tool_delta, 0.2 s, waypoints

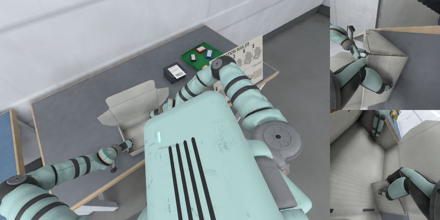R -91 802 461, -1 96 27, -100 -2 4, 0, tips 13 34 103, 17 45 105, 3 42 106. L -250 815 309, -25 85 47, -86 3 -51, 8, tips 13 -27 103, 19 -47 103, 4 -48 103. Base. Camera 842, -4 84 54, 100 5 0

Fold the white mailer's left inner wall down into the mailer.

R501501504501502499500t498515494i499488494m500497498 L504501507500498500493t501498499i499498501m499496502 B500500500
